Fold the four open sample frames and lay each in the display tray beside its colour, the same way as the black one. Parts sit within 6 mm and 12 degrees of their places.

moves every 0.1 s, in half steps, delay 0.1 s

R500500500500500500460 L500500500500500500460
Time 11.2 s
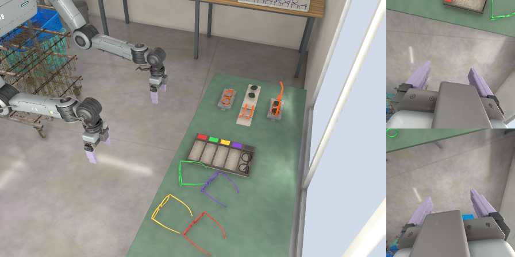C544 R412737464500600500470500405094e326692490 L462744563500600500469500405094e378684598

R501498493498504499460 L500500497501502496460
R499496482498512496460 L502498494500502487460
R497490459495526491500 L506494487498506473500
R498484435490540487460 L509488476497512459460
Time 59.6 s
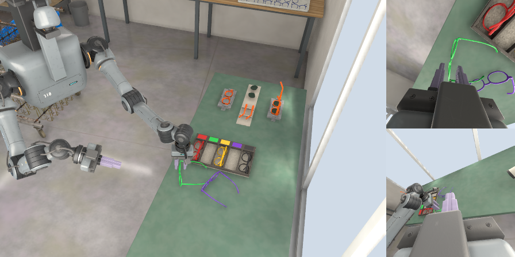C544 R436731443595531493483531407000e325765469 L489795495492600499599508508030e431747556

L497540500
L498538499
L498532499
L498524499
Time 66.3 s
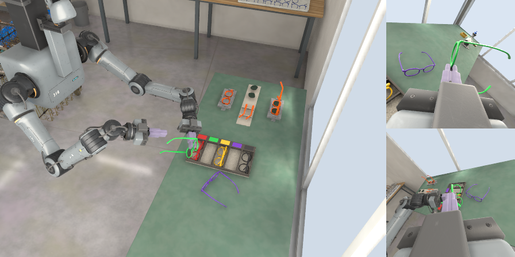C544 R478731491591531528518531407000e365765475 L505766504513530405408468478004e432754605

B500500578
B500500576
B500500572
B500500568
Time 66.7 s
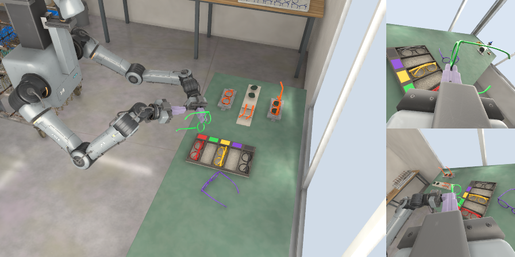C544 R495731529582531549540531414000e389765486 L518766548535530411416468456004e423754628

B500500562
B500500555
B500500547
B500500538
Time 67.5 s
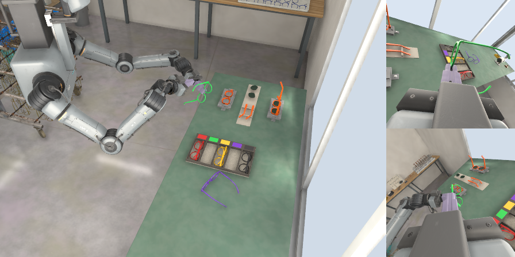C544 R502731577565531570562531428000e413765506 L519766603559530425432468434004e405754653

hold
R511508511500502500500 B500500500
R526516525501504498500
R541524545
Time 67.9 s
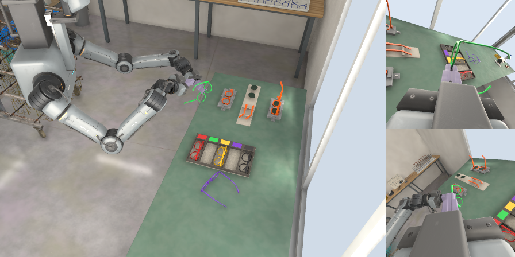C544 R504732579565531569562531428000e413765509 L519766603559530425432468434004e405754653

R551534558
R545546559
R535558553
R524568547
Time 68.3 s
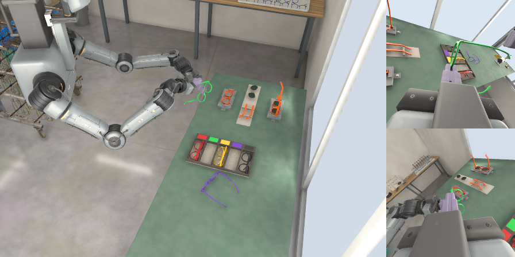C544 R513739590565530569562531428000e414765514 L519766603559530425432468434004e405755653

R515570542
R508558532
R504542521
R500526510
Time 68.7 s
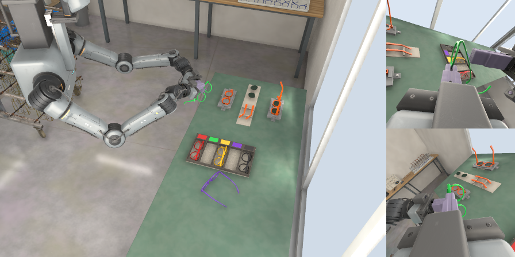C544 R517754599566530569562531428000e412768519 L519766603559530425432468434004e405754653

R494512501
R476496489
R456490478
R438498479
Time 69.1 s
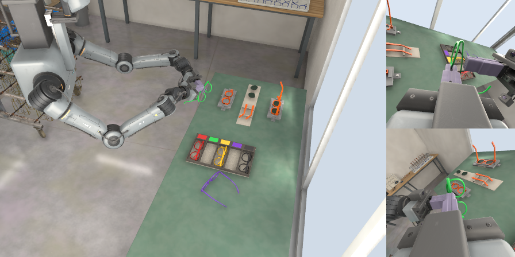C544 R515757600566530569562531428000e409770518 L519766603559530425432468434004e405754653

R427516486
R431548494
R439578500
R448592502
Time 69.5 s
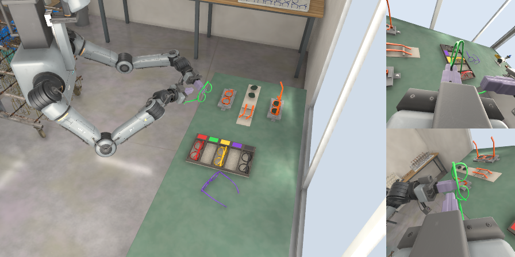C544 R500761596566530569562531427000e399779513 L519766603559530425432468434004e405754653

R457590499
R482570491
R509546482
R530508485
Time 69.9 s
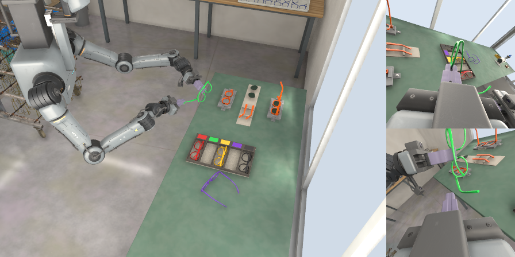C544 R491779596566530569562531428000e385787509 L519766603559530425432468434004e405754653

R541476497
R551450510
R558440520
R563438527
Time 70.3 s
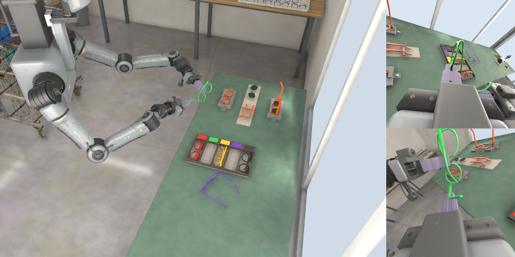C544 R499776594566530569562531428000e392783511 L519766603559530425432468434004e405755653

R560444527
R542458521
R523476510500500500522
R508492503
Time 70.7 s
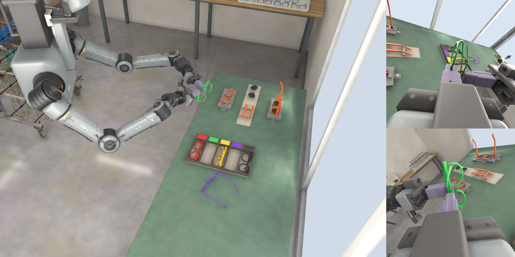C544 R512764600566530569562531428000e405774517 L519766603559530425432468434004e405755653

hold
hold
hold
hold
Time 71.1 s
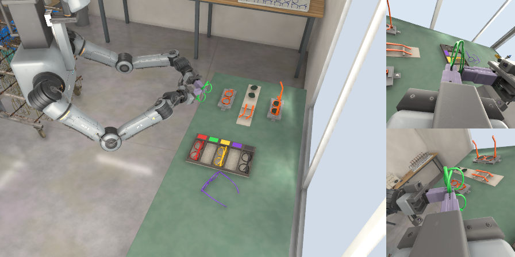C544 R513763600566530569562531428009e406773518 L519766603559530425432468434004e405754653

hold
hold
R502500501
R506502505498492496500
R510504510496486492485
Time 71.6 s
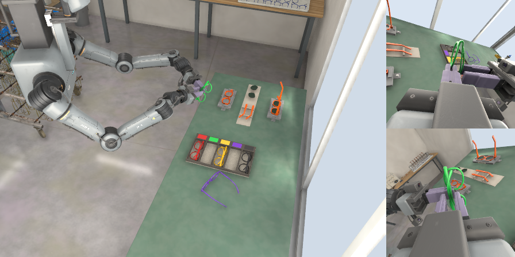C544 R513763601565530570563531428022e406773518 L519766603559530425432468434004e405754653

R508504506498488493500
R502500504500494497500
R502502501498498499500
hold
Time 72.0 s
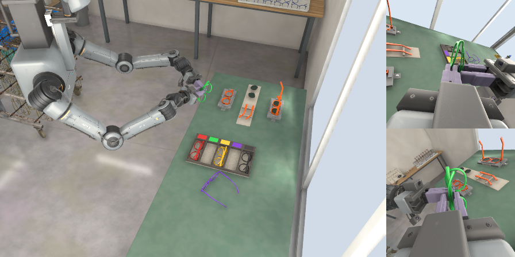C544 R514764602561529574569527433012e409770518 L519766603559530425432468434004e405754653

R500500500
hold
R500500500500500500497
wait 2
L500500500500500500510
L500500500500500500506
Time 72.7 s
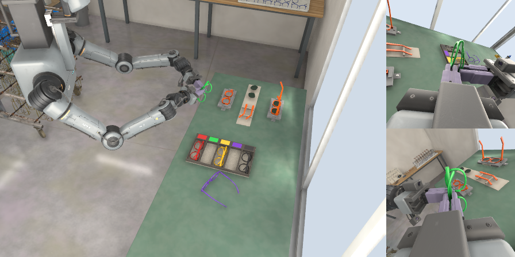C544 R515764602561529574569527432009e409770518 L519766603559529425432468434004e405755653

hold
hold
hold
hold
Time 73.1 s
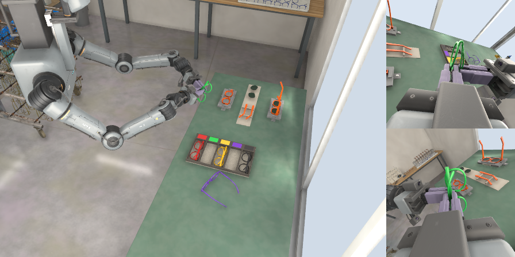C544 R514764602561529574569527432009e409770518 L519766603559529425432468434009e405755653

L496498505
L489496514
R500500497502502501500 L478492528
R501502493502504504500 L464486546
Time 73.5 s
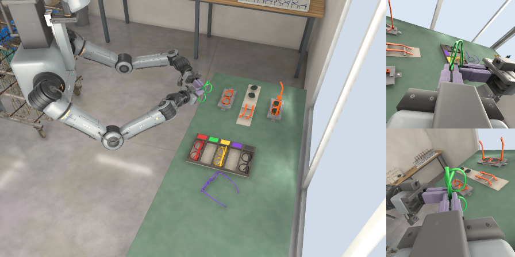C544 R515764602561529574569527432009e409770518 L517765605559529425432468434009e404756653

R506508479505514509500 L453484557500496500491
R513516462509526517500 L446490565499490502500
R516524441515538527500 L441498565499486502500
R522528423518550535500 L438504566498482499500
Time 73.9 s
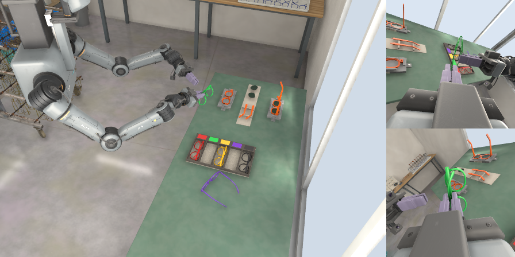C544 R517766595568531566555537425009e406773518 L507762618563530428436468430000e396765659

R525534413523556539500 L432506566498482499500
R525536407523560539500 L423506572497482500500
R525536407522560540500 L412506576500480500500e406550538
R523536406522560540500 L402506578500480500500e389540560
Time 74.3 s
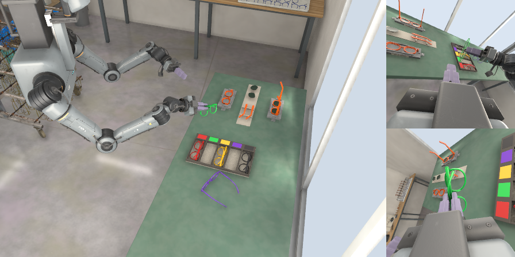C544 R522773576580545540507560420009e400778520 L490764634573529438447467422000e380778663

R521538409522560540500 L404502570502482501500e394530554
R519536411523560539500 L416498561504482501500
R518534412523560539500 L438498546504484501500
R514530417523560539500 L462498529502490501500
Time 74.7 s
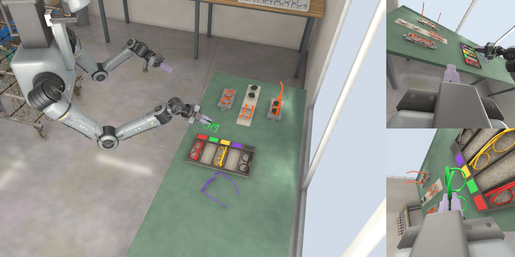C544 R526782556576564514454567441009e402777523 L470764649581531451460469414000e357785674

R510528426521560537500 L482498516500494500500
R506526434521560537500 L495498506
R503526438521560537500
R499524446520558536500
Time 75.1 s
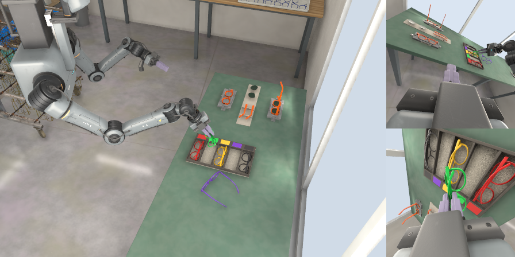C544 R528788540556583496418555483009e410769524 L466764652583531454463469412000e351787674

R498524458516552531500
R498526470513540523500
R496526482509526515500
R496524492504512508500
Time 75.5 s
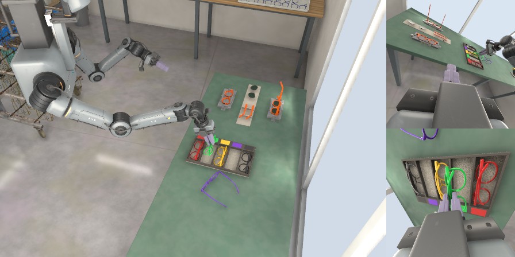C544 R527794532535593491409536519009e419757526 L467764652583531454463469412000e351787674

R498518496
R501508498500500500500
hold
R502500501
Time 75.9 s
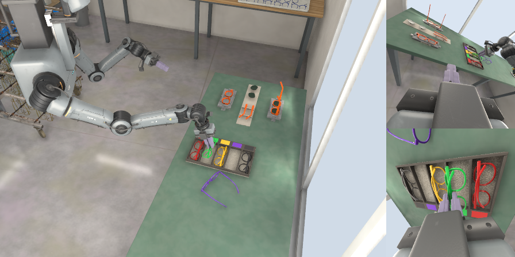C544 R527797531532594491409534523009e420755526 L466764652583531454463469412000e351787674

hold
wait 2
R500510500500502503500
R500522500501502506500
R499526502502502504500
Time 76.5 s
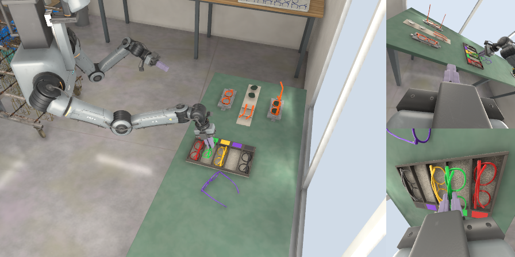C544 R527798531532594491408533523009e421754527 L466764652583531454463469412000e351787674

R498528499500502503500
R498524499500500503500
R500518500
R502510501
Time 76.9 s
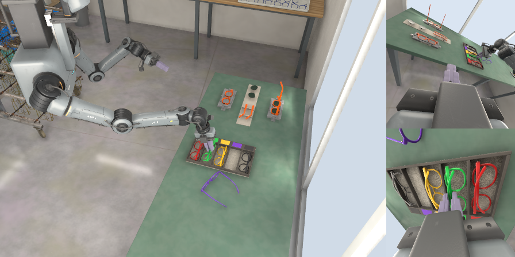C544 R527804531529595491408530524009e422753528 L466764652583531454463469412000e351787674

R500506500500500500513
R500502500
hold
hold
